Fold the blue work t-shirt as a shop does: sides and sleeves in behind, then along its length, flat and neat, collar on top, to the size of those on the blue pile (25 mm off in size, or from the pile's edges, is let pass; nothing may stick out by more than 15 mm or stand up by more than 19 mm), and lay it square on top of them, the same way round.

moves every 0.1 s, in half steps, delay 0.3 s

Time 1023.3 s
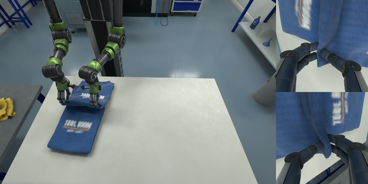C555 R379690365495585448492448415003t500497644i512516647m488517646e365633464 L430690360495586449508552585001t500504642i512487647m488485645e463633454

B508500500
B518500500
R500500500 L500500500 B530500500
B540500499
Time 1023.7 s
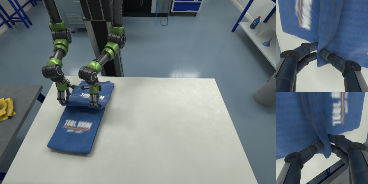C555 R379690365495586448492448415003t500497644i512516647m488517646e365633464 L430691360495586449508551585001t500504642i512487647m488485645e462633454

B548500499
B553500499
B555500500
B555500500
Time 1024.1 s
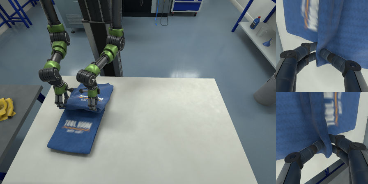C555 R378690355495585448492448415003t500497644i512516647m488517646e364633453 L429690350495586448508552585001t500504642i512487647m488485645e461633443

B552501500
B547501499
B539500499
B530500500
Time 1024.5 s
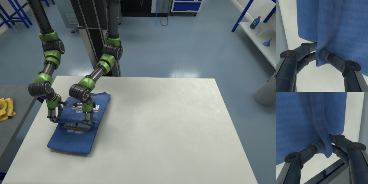C555 R375691332495586449492448415003t500497644i512516647m488517646e362633431 L426691327495586449508551585001t500504642i512487647m488485645e459633421

B519500500
hold
hold
hold
